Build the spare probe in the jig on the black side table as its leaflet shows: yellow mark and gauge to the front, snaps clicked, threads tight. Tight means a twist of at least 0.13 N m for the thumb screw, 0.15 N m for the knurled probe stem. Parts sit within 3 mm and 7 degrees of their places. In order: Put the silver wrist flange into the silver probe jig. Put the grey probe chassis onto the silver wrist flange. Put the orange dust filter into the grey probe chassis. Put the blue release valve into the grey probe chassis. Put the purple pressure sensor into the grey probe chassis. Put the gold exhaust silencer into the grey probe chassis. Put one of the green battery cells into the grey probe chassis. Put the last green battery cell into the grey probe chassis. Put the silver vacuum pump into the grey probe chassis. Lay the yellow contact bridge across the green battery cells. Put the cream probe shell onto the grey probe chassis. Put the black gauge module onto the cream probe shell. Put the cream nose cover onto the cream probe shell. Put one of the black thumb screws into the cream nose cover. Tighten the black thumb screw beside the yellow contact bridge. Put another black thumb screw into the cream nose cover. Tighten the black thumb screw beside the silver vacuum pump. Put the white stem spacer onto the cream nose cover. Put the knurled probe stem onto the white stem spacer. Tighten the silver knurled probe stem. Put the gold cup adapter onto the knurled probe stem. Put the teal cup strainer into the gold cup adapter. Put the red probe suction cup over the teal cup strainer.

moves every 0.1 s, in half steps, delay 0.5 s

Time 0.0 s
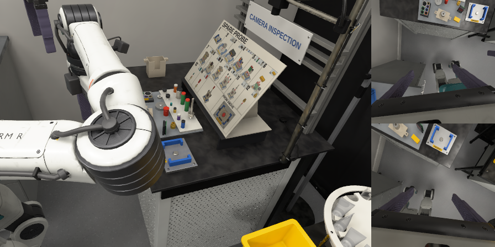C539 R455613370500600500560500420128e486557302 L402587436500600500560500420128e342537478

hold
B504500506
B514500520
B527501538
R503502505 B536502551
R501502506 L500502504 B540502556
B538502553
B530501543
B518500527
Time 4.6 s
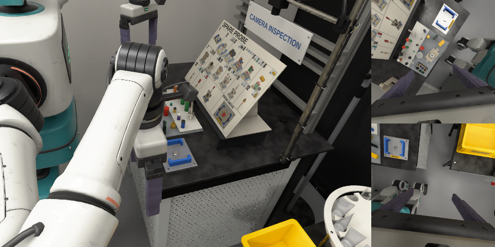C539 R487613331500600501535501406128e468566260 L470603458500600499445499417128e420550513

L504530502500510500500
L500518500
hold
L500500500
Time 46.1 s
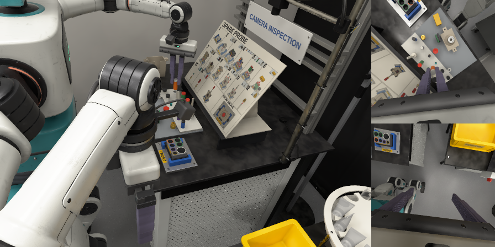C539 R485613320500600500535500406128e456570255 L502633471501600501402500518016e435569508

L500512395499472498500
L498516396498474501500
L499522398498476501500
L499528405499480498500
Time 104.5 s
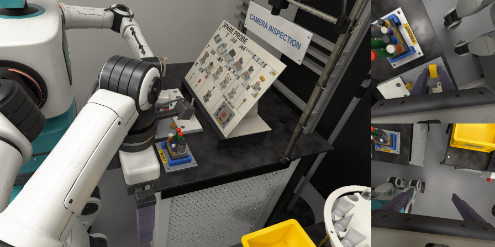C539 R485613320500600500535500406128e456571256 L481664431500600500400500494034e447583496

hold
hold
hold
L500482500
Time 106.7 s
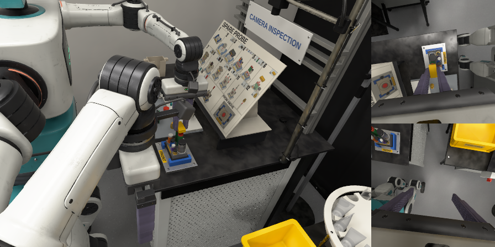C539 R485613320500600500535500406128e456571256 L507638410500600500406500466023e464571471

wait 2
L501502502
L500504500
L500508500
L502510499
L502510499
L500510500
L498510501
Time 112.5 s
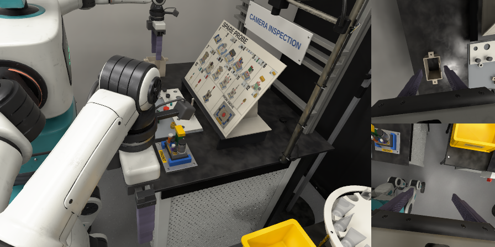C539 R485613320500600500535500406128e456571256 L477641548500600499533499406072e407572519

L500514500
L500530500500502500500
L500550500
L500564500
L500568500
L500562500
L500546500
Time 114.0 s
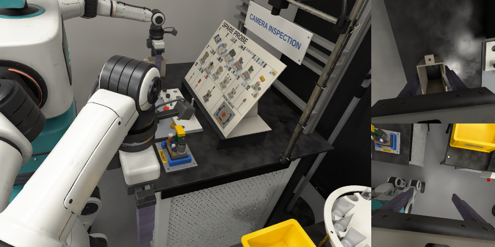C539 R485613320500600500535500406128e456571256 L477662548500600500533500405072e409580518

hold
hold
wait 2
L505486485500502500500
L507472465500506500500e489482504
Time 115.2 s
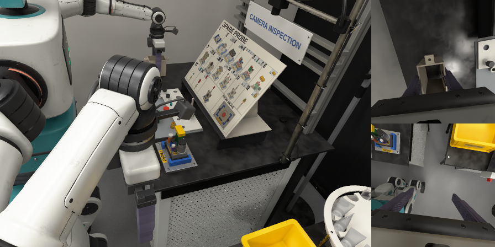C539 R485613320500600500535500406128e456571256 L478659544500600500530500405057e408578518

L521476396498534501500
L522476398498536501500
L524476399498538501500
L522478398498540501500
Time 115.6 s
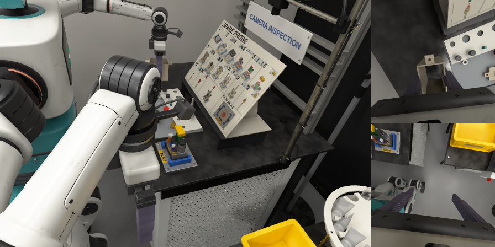C539 R485613320500600500535500406128e456571256 L482652520500600501509501400057e407576519

L522478398500538500500e550492482
Re500500500 L524478399500538500500e557488478
L522478400498540501500e561488473
Re501504502 L522478400498540501500
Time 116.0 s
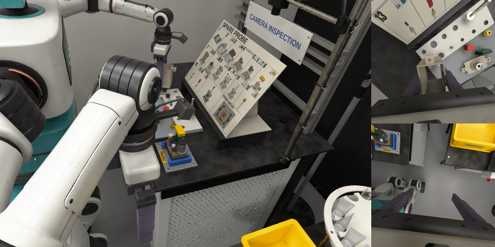C539 R485613320500600500535500406128e456571256 L487646497500600501482501402057e414574517

L522476398500538500500
L522478398499536498500
L522482398497536499500
L524480397498536501500
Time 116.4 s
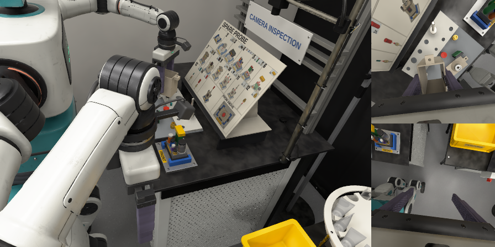C539 R485613320500600500535500406128e456570256 L491642477500600501457501410057e426573513

L523480395500534500500
L523482395499532498500
L523482395499530498500
L524482392499528498500
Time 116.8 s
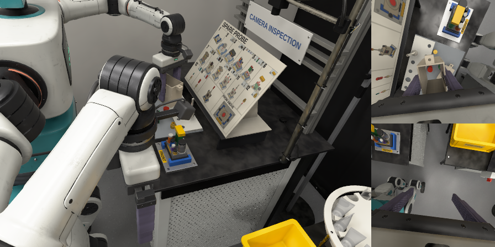C539 R485613320500600500535500406128e456571256 L496637451500600500429500429057e440570504

L523488395499524498500e545486417
L521494408499518498500
L513508443499510498500
L505520478499504498500
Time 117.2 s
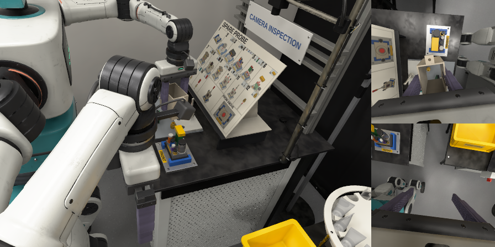C539 R485613320500600500535500406128e457571256 L501633428499600500413500450057e454569489

L501518497
hold
hold
hold
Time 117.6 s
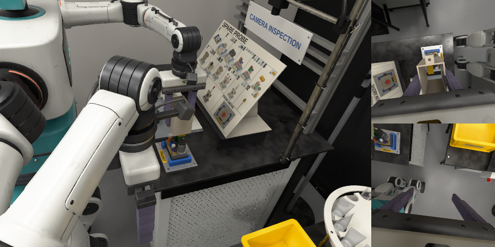C539 R485613320500600500535500406128e457571256 L505631408500600501407500464057e464567470

hold
hold
hold
hold
hold
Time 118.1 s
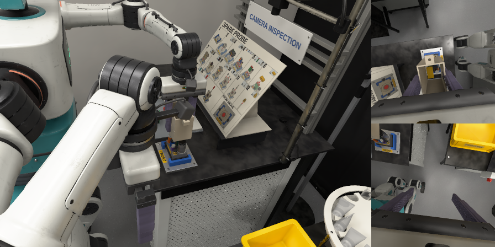C539 R485613320500600500535500406128e457571256 L506634405500600500406500465057e465569468

L501502502
L501504502500502500500
L500506500
L500510500
L498512501
L498510501
L500510500
L500510500
L499510498
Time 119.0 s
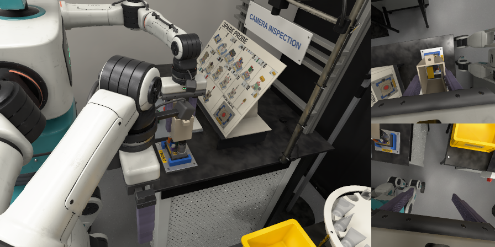C539 R485613320500600500535500406128e457571256 L506635406500600500406500466057e465569468

L500510500
L500510500
L500510500
L500510500
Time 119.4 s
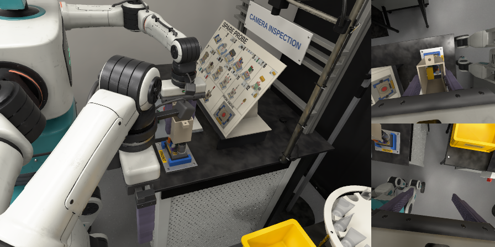C539 R485613320500600500535500406128e457571256 L506637406500600500406500466057e465571469

L500510500
L500510500
L500510500
L500510500
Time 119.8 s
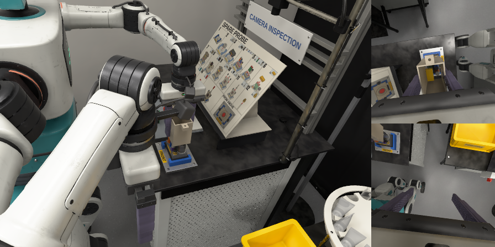C539 R485613320500600500535500406128e457571256 L506640406500600500406500466057e465572469

L500510500
L500510500
L500510500
L500510500
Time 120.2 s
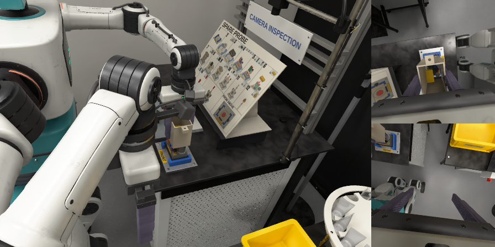C539 R485613320500600500535500406128e457571256 L506642406500600500406500466057e465573469

L500510500
L500512500
L500512500
L500510500
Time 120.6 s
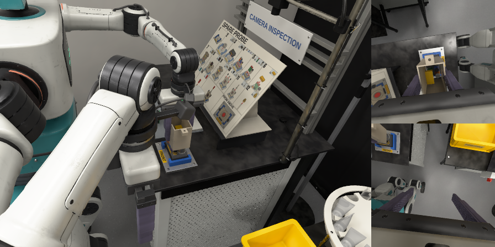C539 R485613320500600500535500406128e457571256 L506644406500600500406500466057e465575469

L500510500
L500510500
L500510500
L500508500
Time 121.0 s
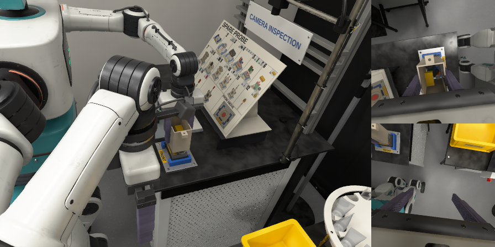C539 R485613320500600500535500406128e457571256 L506647406500600500406500466057e465576469

L499506498
L499506498
L500506500
L500504500
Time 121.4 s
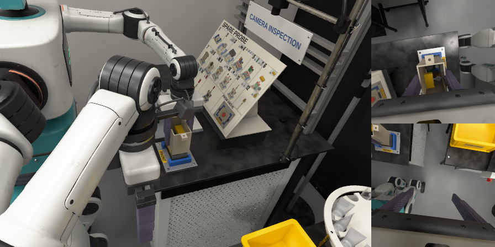C539 R485613320500600500535500406128e457571256 L506649406500600500406500466057e465577468

L500504500
L500506500
L500508500
L500510500
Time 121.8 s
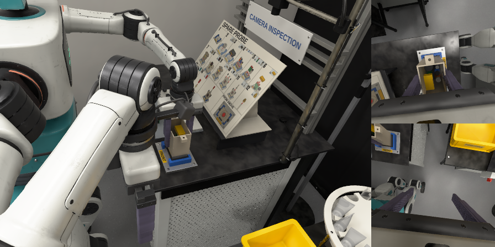C539 R485613320500600500535500406128e457571256 L506651406500600500406500466057e465578468

L500510500
L500508500
hold
hold
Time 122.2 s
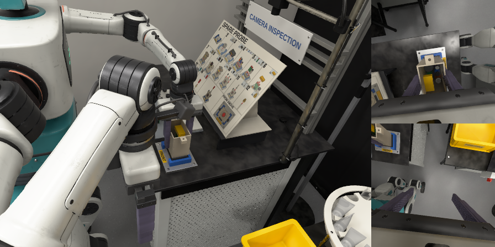C539 R485613320500600500535500406128e457571256 L506652406500600500406500466057e465579468

L500508500
L500512500e500496500
L500516500e498502501
L501520502e499512498
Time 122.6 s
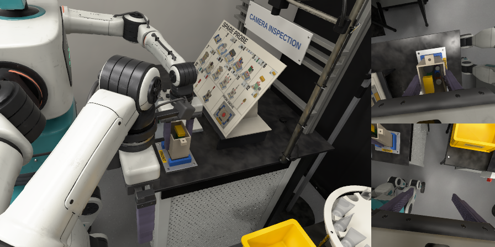C539 R485613320500600500535500406128e457571256 L506654405500600500406500466057e465580468

L501522502e501508497
Le498510501
L501522502
L501520502
L500512500
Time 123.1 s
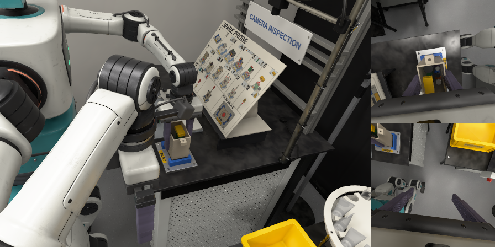C539 R485613320500600500535500406128e456571256 L506654405500600500406500466057e465579468

L500504500
L500502500
hold
hold
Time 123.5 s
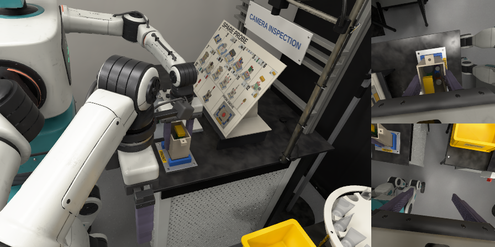C539 R485613320500600500535500406128e456571256 L506654405500600500406500466057e465580468

L500502500500500500510
L500502500500500500509
hold
hold
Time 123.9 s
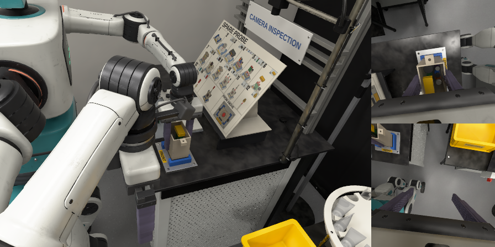C539 R485613320500600500535500406128e456571256 L506654405500600500406500466057e465580468

hold
hold
L501490502
L501472502
L500444500
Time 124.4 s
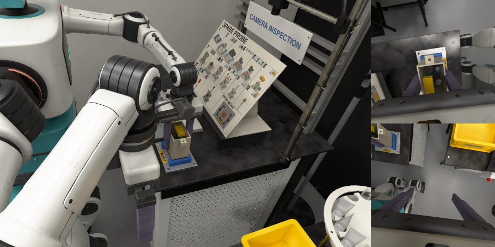C539 R485613320500600500535500406128e456571256 L506654405500600500406500466065e465580468

L500418500e502454503
L494412513500502500500e499448514
L486424534500506500500
L475454559500514500500
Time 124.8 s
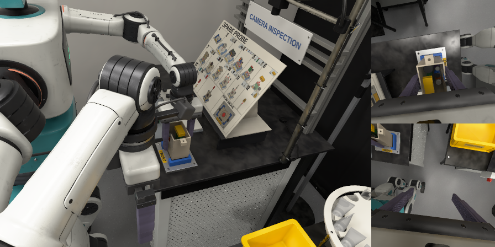C539 R485613320500600500535500406128e456571256 L506654406500600500406500466066e465580468

L467486581501522502500
L462514588501526502460
L464536584501526502460
L471556569501524502460
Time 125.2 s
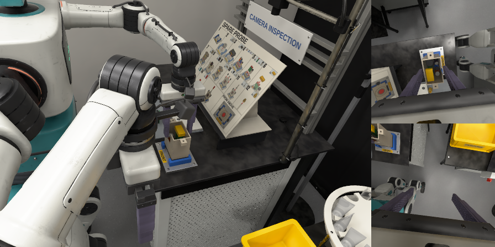C539 R485613320500600500535500406128e456570256 L505638407500600500406500467066e464571470

L482570544500520500500e471526534
L490566522500512500463
L496546509
L499524503
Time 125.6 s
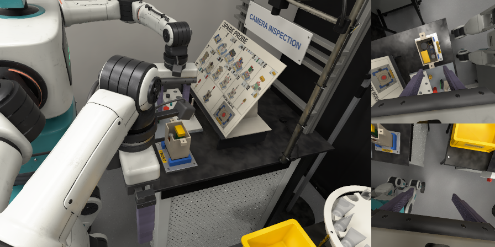C539 R485613320500600500535500406128e456571256 L499633423501600500402501481066e457569485

L500508500500500500500
hold
hold
hold
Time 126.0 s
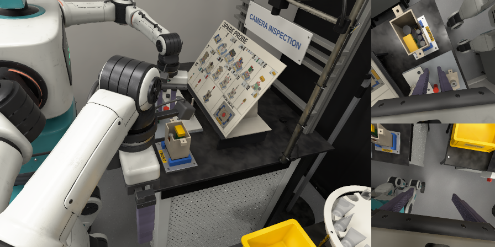C539 R485613320500600500535500406128e456571256 L495647434500600500400500496026e450575494

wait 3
L491494520
L479488543500498500500
L468486566500496500500
L461488575
L473504551501498502500
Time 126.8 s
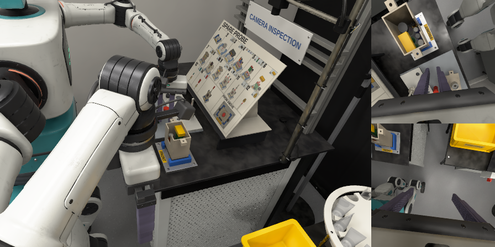C539 R485613320500600500535500406128e456571256 L494650434500600500400500496023e450577494

L489520521
L498518504
L501506502500500500500
hold
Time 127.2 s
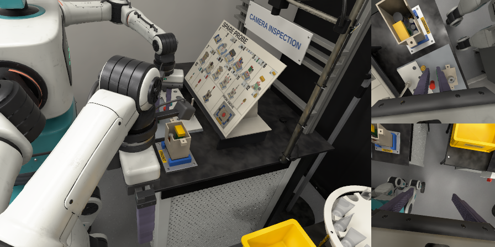C539 R485613320500600500535500406128e456571256 L490648443501600500400501495023e443576501

hold
hold
hold
hold
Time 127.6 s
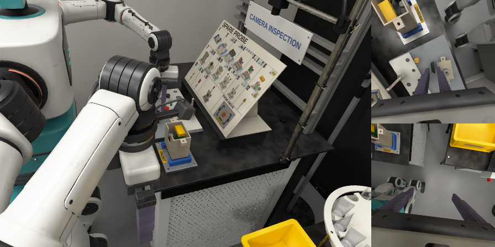C539 R485613320500600500535500406128e456571256 L487650450500600500400500494023e437577506

L500518500
L502536499
L500540500
L500534500
L499520498
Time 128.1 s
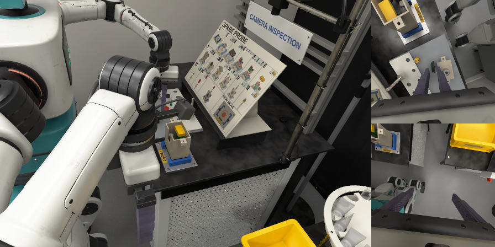C539 R485613320500600500535500406128e456571256 L487650450500600500400500494023e437577506

hold
hold
L500500500500500500477
hold
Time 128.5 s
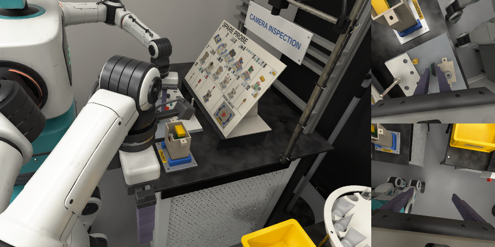C539 R485613320500600500535500406128e456571256 L487657450500600500400500494023e437580505

hold
hold
hold
hold
hold
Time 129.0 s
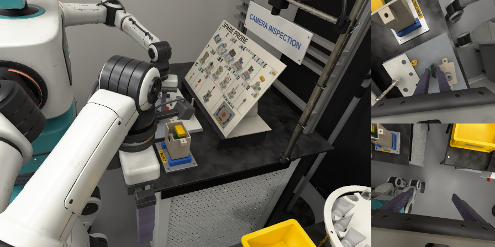C539 R485613320500600500535500406128e456571256 L487659450500600500400500494023e437581505

hold
L500478500e501482502
L501452497
L506428480500494500500
L510414459500490500500
L517414436501488502500
